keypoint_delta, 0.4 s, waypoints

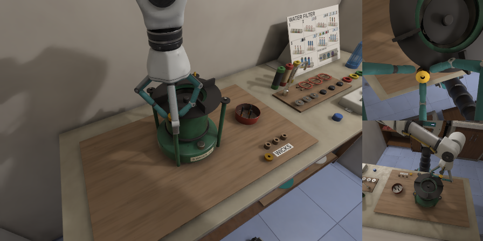R -32 322 321, 0 100 0, 92 0 -38, 32, tips 0 -23 167, 20 11 167, -19 11 167. Camera 1322, -3 69 72, 100 5 0

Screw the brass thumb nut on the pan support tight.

R500499500508501455492501547t500500500i500500500m500500500
